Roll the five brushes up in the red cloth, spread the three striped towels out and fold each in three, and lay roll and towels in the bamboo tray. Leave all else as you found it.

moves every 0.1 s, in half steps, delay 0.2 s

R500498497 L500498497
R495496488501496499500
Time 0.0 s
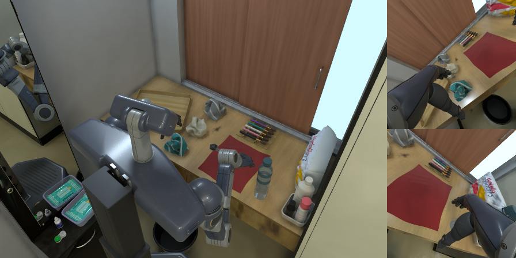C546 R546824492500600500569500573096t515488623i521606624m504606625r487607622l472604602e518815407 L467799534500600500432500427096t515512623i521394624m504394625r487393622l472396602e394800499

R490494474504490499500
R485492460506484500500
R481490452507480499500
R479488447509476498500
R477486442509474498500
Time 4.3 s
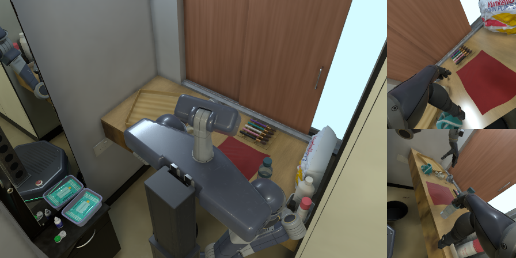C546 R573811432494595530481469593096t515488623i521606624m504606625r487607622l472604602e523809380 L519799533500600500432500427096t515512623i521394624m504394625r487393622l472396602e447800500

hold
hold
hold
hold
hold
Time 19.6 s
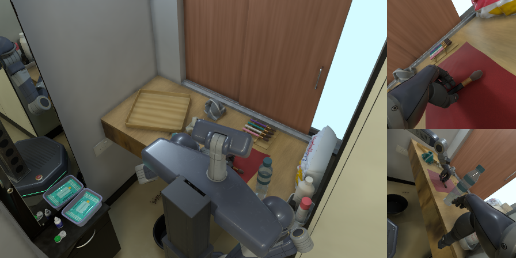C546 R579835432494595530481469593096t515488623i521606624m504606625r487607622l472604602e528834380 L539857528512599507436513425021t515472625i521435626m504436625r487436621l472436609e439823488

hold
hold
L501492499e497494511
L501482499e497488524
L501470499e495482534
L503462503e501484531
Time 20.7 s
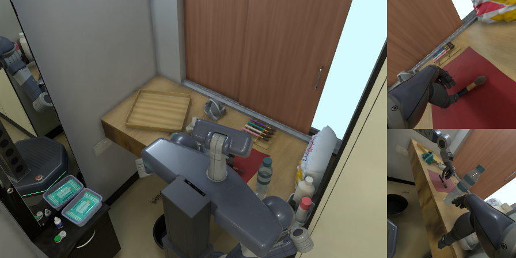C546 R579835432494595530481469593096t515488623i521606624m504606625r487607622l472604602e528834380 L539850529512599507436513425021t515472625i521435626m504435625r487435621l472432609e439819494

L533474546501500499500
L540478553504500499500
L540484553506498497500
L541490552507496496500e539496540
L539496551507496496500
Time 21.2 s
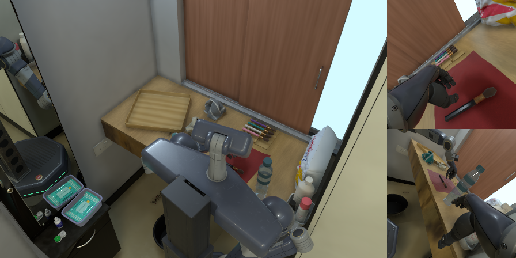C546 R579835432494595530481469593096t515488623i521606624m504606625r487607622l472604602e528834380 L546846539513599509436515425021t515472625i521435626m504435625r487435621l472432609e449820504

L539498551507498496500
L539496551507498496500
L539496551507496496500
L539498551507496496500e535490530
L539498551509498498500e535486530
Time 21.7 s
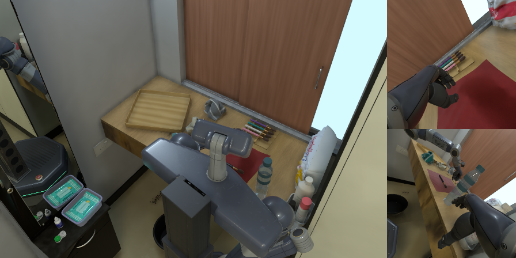C546 R579835432494595530481469593096t515488623i521606624m504606625r487607622l472604602e528834380 L558845554515598514439521424021t515472625i521435626m504435625r487435621l472432609e459818513

L539496551507498496500e535486527
L539496551507496496500e537488523
L537498550507496496500e539488522
L536502546507498496500e536490519
L533506543507498496500e535492514
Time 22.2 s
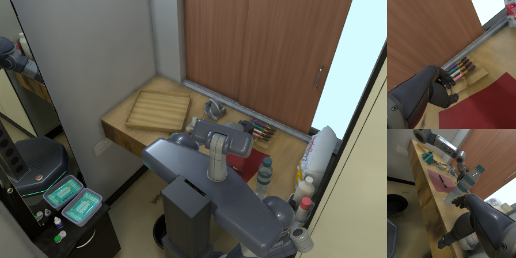C546 R579835432494595530481469593096t515488623i521606624m504606625r487607622l472604602e528834380 L568845568517597520441526424021t515472625i521435626m504435625r487435621l472432609e467815519

L529516535
L523524528
L512522513
L503516503
L497514497
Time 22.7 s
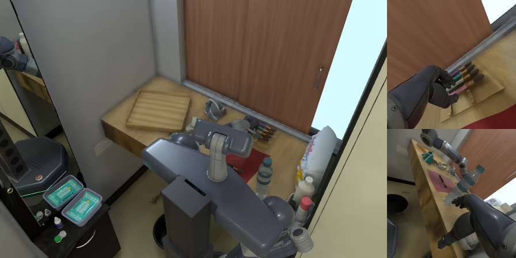C546 R579835432494595530481469593096t515488623i521606624m504606625r487607622l472604602e528834380 L577850580518595524443530424021t515472625i521435626m504435625r487435621l472432609e477813523

L499514496
L500512497
L500510497
L499510499
L499510499
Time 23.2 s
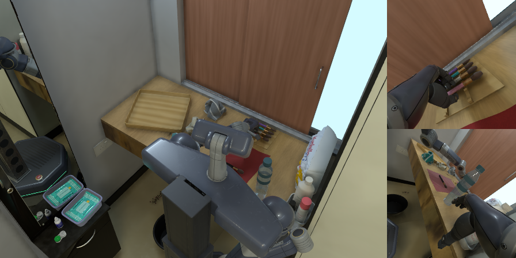C546 R579835432494595530481469593096t515488623i521606624m504606625r487607622l472604602e528834380 L577854580519595524443531424021t515472625i521435626m504435625r487435621l472432609e477815522

hold
hold
hold
hold
hold
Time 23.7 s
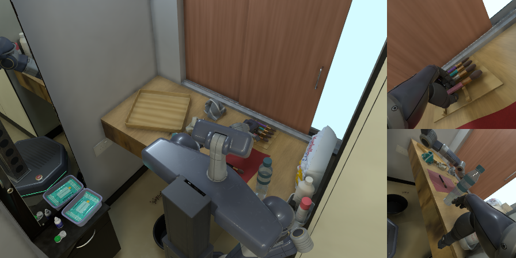C546 R579835432494595530481469593096t515488623i521606624m504606625r487607622l472604602e528834380 L577855579518595524443531424021t515471624i521435626m504435625r487435621l472432609e477815521

hold
hold
Lt501499500i500502500m500501500l501502500
L503500500t501497500r500504500l501505500
L504500502503498500500t501493498i500504499m501502499r500506500l500507500
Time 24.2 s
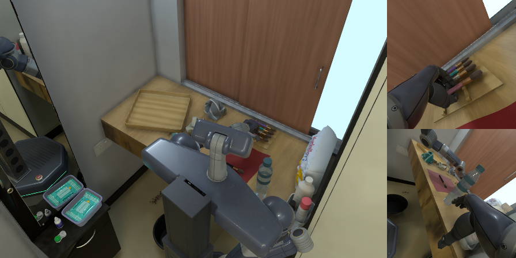C546 R579835432494595530481469593096t515488623i521606624m504606625r487607622l472604602e528834380 L577855579518595524443531424021t515471624i521435626m504435625r487435621l472432609e477815521

L501500501t501489497i500506498m501503499r500506500
Lt501490497
Li500504499
Lm500501500
Li500505499r501502499
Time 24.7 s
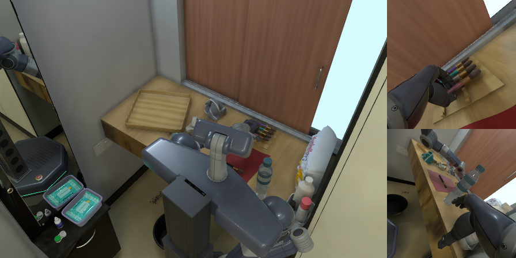C546 R579835432494595530481469593096t515488623i521606624m504606625r487607622l472604602e528834380 L577856580518595525443531424011t516464623i521439625m504438624r487440622l472439609e478816521

Ll501501500
Lt500493498m500502499
Lr500501500
Li499505498
Lm500501500
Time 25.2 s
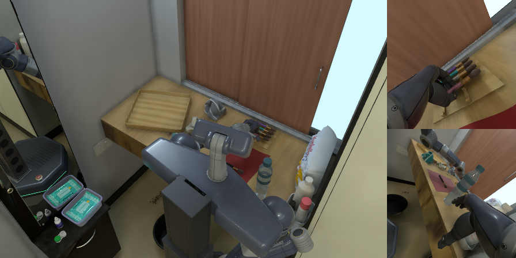C546 R579835432494595530481469593096t515488623i521606624m504606625r487607622l472604602e528834380 L577856580518595526443531424010t516464623i521439625m504439624r488441621l473440609e478816521

L500496497
L500488497
L499480496
L493472493e491488508
L488468484
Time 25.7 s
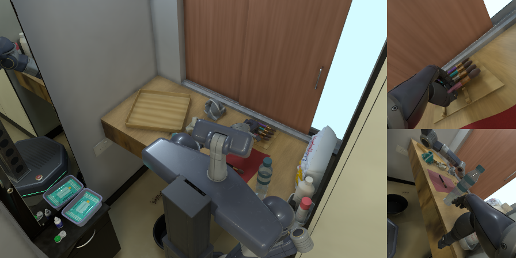C546 R579835432494595530481469593096t515488623i521606624m504606625r487607622l472604602e528834380 L577854580518595526443531424010t516464623i521439625m504439625r487441622l473441609e478815521

L482468471
L472474460
L464482451499502499500
L460490444e456518472
L458498441500502500500e455520468
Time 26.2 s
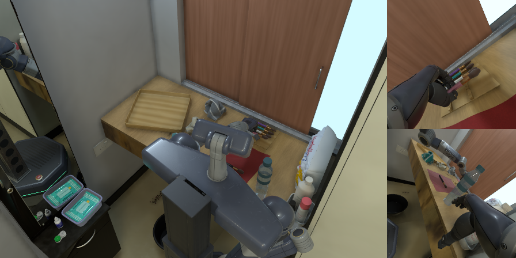C546 R579835432494595530481469593096t515488623i521606624m504606625r487607622l472604602e528834380 L572847573519595526443532424010t516464623i521439625m504439625r487441622l473441609e470817519

L458502441500504500500e455524460
L458502441499504499500e456524454
L458502441e456522448
L456504440500502500500e456520445
L456504440501504499500e453514445
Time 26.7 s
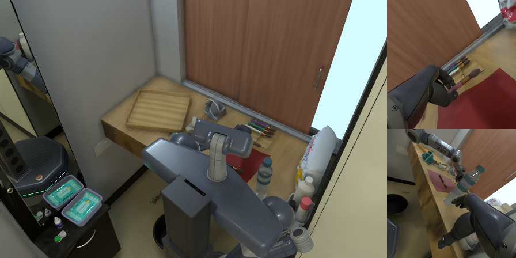C546 R579835432494595530481469593096t515488623i521606624m504606625r487607622l472604602e528834380 L561846557521595525442532425010t516464623i521439625m504439625r487441622l473441609e458823506

L456504443e452508447
L458504441499502499500
L456502440499504499500e447486459
L456502440e437464481
L459506446499502499500e438448500
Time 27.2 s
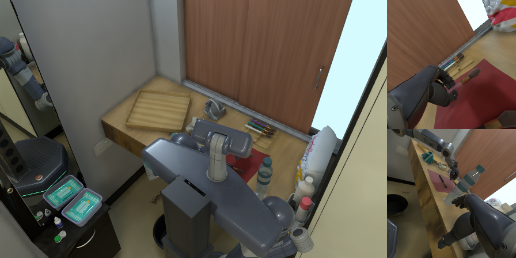C546 R579835432494595530481469593096t515488623i521606624m504606625r487607622l472604602e528834380 L549847541523594525441534427010t516464623i521439625m504439625r487441622l473441609e444825492

L464510451499502499500e445444504
L471514459t499493499i500505499r500502499e459454505
L476516468499502501500e471464507
L483518475e480472510
L487518482t499492497i500506498m500503499r500501500l500502500e488478511
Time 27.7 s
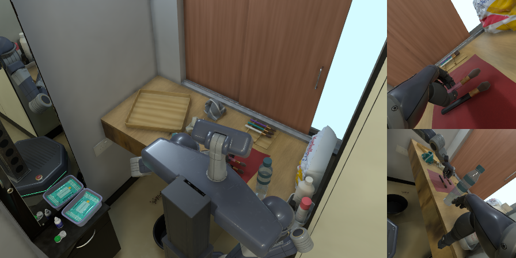C546 R579835432494595530481469593096t515488623i521606624m504606625r487607622l472604602e528834380 L539849528525594525440535428010t516464624i521439625m504439625r487441621l473441609e431812491

L493510490e494486508
hold
L500500497
hold
hold
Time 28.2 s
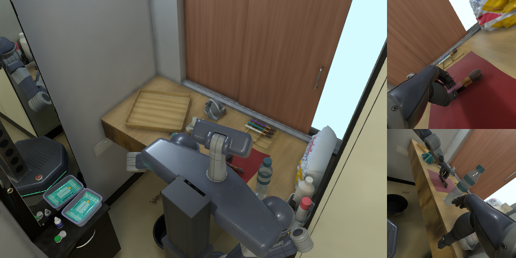C546 R579835432494595530481469593096t515488623i521606624m504606625r487607622l472604602e528834380 L537853525525594524439534428010t515465624i521440625m504440624r487441622l473442609e429809493

L497502497503500500500e499498499
L496508496507500499500e494496497
L495510494509502498500e492494494
L496508493506502497500e494496497
L499508496e500496506
L500506497e502494511
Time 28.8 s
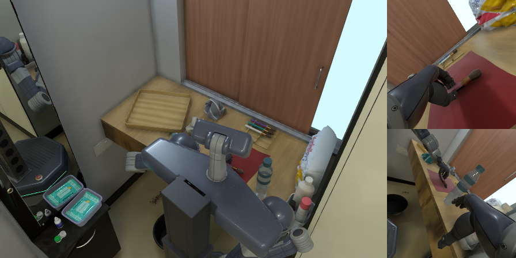C546 R579835432494595530481469593096t515488623i521606624m504606625r487607622l472604602e528835380 L536854525526592528439538430010t515465624i521440625m504440624r487441622l473442609e428808492

Lt500491497m500502500e502494509
hold
L499500499
hold
hold
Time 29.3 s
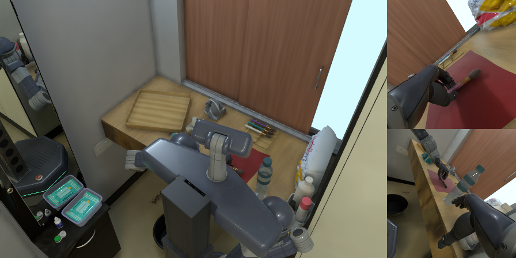C546 R579835432494595530481469593096t515488623i521606624m504606625r487607622l472604602e528834380 L536855524526592529439539431010t515464623i521440625m504440625r487441622l473442609e428807494

Lt500494498i500504499m500501499
Lt500498500i500501500m500501500r500501500
Lt500501500i500499500m500499500r500499500l500499500
Lt500502500i500498500m500498500r500497500l500497500
Lt500502500i500497500m500497500r500496500l500496500
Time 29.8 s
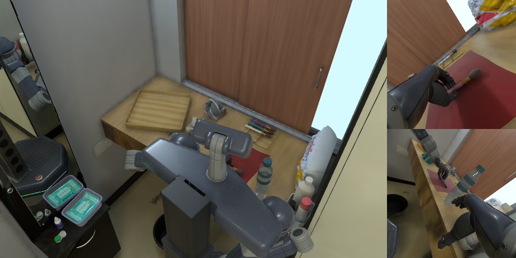C546 R579835432494595530481469593096t515488623i521606624m504606625r487607622l472604602e528834380 L536856525526592529439539431011t516465624i521439625m504440625r487441622l473442609e428807493

hold
Lt500502500i500499500m500498500r500496500l500496500
Lt500503500l500494500
Lm500499500
Lt500502500i500499500
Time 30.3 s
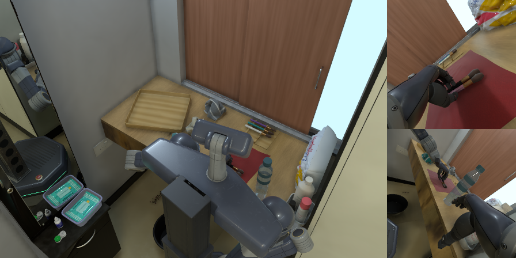C546 R579835432494595530481469593096t515488623i521606624m504606625r487607622l472604602e528834380 L536856525526592529439539431017t515468624i521436625m504436625r487436622l473437609e428807493

L501498499
L501490499e502492511
L501480499e502484523
L501470501t500501500e504474537
L503468500e506470543
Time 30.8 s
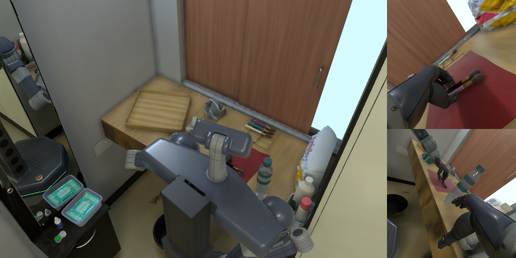C546 R579835432494595530481469593096t515488623i521606624m504606625r487607622l472604602e528834380 L536855525526592528439539431020t515470624i521435625m504436625r487435622l473433609e428807495

L503478500503500500500e506480527
hold
hold
L501498501
L516486523
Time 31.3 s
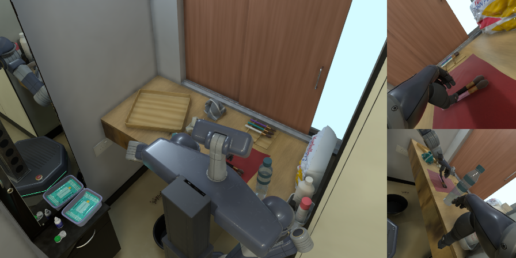C546 R579835432494595530481469593096t515488623i521606624m504606625r487607622l472604602e528834380 L537849525526592529439539431021t515471624i521435625m504436625r487435622l473433609e429802502

L533476546
L541478554499498501500
L543486556
L544492557499498501500e546492550
L543496556499498501500e551490548
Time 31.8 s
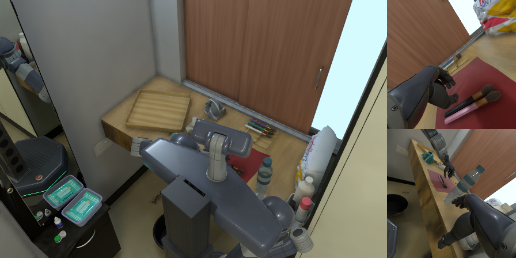C546 R579835432494595530481469593096t515488623i521606624m504606625r487607622l472604602e528834380 L544845535525592529440538430021t515471624i521435625m504436625r487435622l473433609e438801512

L543498556499496501500e549492542
L543498556499496501500e548490538
L543498556e548488535
L541498557499498501500
L541498557
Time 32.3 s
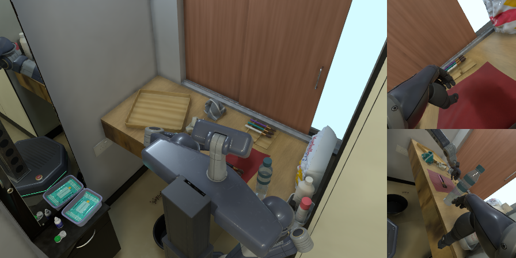C546 R579835432494595530481469593096t515488623i521606624m504606625r487607622l472604602e528834380 L555845550523593527441535428021t515471624i521435625m504436625r487435622l473433609e449798522

L543496556499498501500
L543498556499496501500e551482527
L544498557e553480525
L541498557500498500500
L540498556499496501500
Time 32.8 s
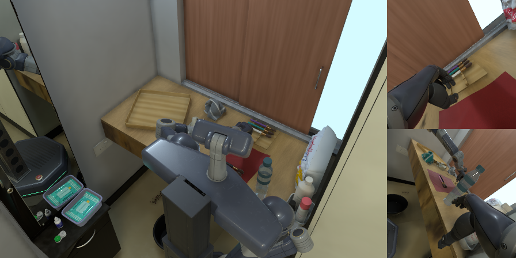C546 R579835432494595530481469593096t515488623i521606624m504606625r487607622l472604602e528834380 L568845568521595525442533425021t515471624i521435625m504436625r487435622l473433609e465793532

L540502553
L537506547500498503500e553488511
L529516538e546494507
L523524528e535506500
L512524513e521514497
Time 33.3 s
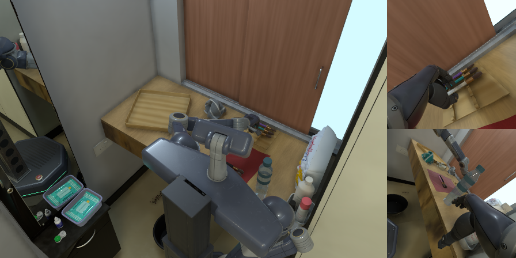C546 R579835432494595530481469593096t515488623i521606624m504606625r487607622l472604602e528834380 L579846583518595524443530424021t515471624i521435625m504436625r487435622l473433609e479789535

L503518503e507512496
L500514497e502510496
L499514499e502510496
L499512499e503508497
L500510497
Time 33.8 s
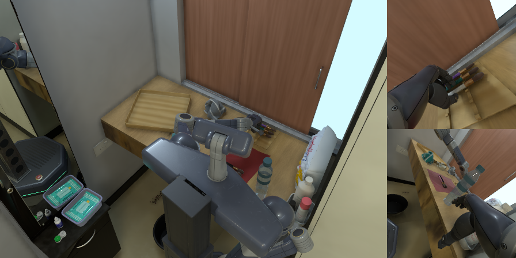C546 R579835432494595530481469593096t515488623i521606624m504606625r487607622l472604602e528834380 L581852586518595524443530424021t515471624i521435625m504436625r487435622l473433609e482792535

L500510497
L499508499
L499504499
hold
Lt500501501
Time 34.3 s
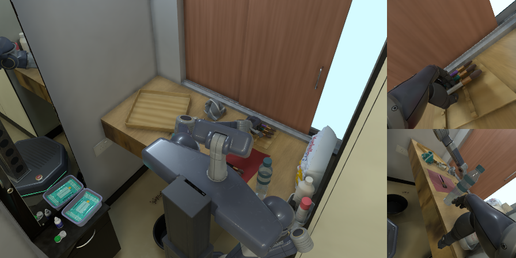C546 R579835432494595530481469593096t515488623i521606624m504606625r487607622l472604602e528834380 L581855586518595525443531424021t515471624i521435625m504436625r487435622l473433609e483794534

hold
Lt500498501i500503500m500503500r500504500l500504500
L499502496t500496500i500504500m500504500r500505500
Lt500495500i500504500m500504500r500505500l500505500
L499502499500500497500t500495500i500504500m500504500r500505500l500506500
L499500499t500496500i500504500m500502500r500505500l500506500
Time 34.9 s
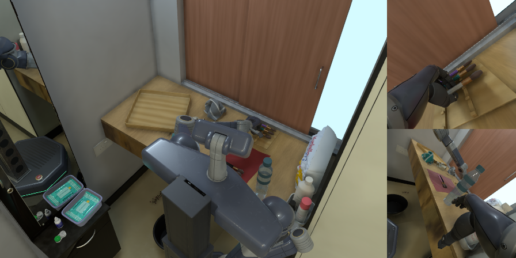C546 R579835432494595530481469593096t515488623i521606624m504606625r487607622l472604602e528834380 L581855585518595525443530424015t515468624i521438625m504438625r487438622l473436609e483794534

Lt500501500i500501500m499500500r501501500
Lt500496498i500502499m500501499r501502499
Lt501491497i500503498m500502499r501503499
Lt501489496i499505498m500503499r500503499
Lt501490497m500503499
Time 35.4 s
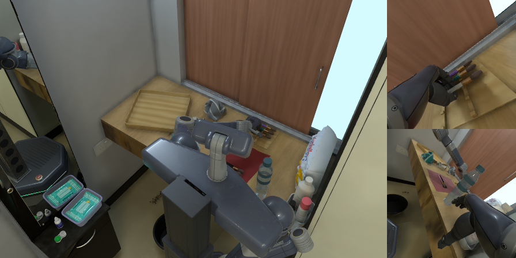C546 R579835432494595530481469593096t515488623i521606624m504606625r487607622l472604602e528834380 L581856586519595524443531424011t515465624i521440625m504440625r488440622l472443609e482795534

hold
hold
L500488497
L499478496
L493470490
